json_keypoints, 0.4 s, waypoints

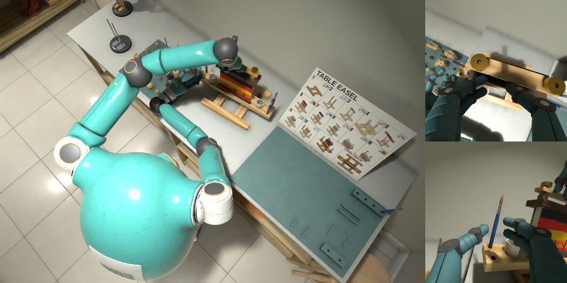R 614 35 155, 86 -48 17, -51 -81 28, 24, tips 0 -21 145, 12 20 147, -12 20 147. L 590 -131 267, 43 1 -90, -1 -100 -1, 30, tips 0 24 146, 12 -23 147, -12 -23 147. Base. Camera -25 -278 1102, 33 13 -93, 32 -95 -2
{"right": {"points": [511.4, 92.5, 134.5, 625.6, 52.4, 148.9, 603.4, 17.0, 161.1], "thumb": [0.0, -20.8, 145.2], "index": [11.5, 19.9, 146.8], "middle": [-11.5, 19.8, 146.7]}, "left": {"points": [538.5, -131.9, 375.4, 589.5, -156.5, 266.7, 589.8, -106.1, 267.1], "thumb": [0.0, 24.4, 145.9], "index": [11.5, -23.1, 146.8], "middle": [-11.5, -23.1, 146.8]}, "base": [0.0, 0.0, 0.000]}

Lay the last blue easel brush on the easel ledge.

{"right": {"points": [484.5, 39.1, 130.2, 603.7, 29.8, 154.6, 587.2, 6.0, 187.1], "thumb": [0.0, -20.4, 145.2], "index": [11.5, 19.5, 146.8], "middle": [-11.5, 19.4, 146.7]}, "left": {"points": [540.0, -131.3, 375.3, 590.6, -157.4, 266.5, 590.8, -106.0, 266.5], "thumb": [0.0, 25.4, 145.6], "index": [11.5, -22.8, 147.0], "middle": [-11.5, -22.8, 147.0]}, "base": [-0.3, 0.1, 0.000]}
